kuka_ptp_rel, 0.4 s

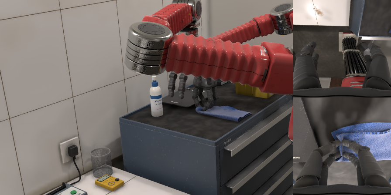R joints 94 29 -111 75 -82 71 47, 594 -197 19, 1 0 -100, -100 6 -1, 0, tips 18 -10 147, 18 6 146, -18 7 145, -18 -10 147. L joints 109 45 -89 119 -73 96 -15, 397 165 234, 0 0 -100, 0 -100 0, 126, tips 18 74 147, 18 -74 147, -18 -74 147, -18 74 147. Torso joints 539. Camera -348 1178 629, 64 -70 -32, -75 -65 -8

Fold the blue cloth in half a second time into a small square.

R: PTP_REL {A1 5.61, A2 6.80, A3 -1.16, A4 15.84, A5 -8.28, A6 -4.17, A7 10.44}
R: GRIP(0.5)
L: PTP_REL {A1 0.07, A2 0.11, A3 0.05, A4 0.29, A5 0.05, A6 -0.01, A7 0.18}
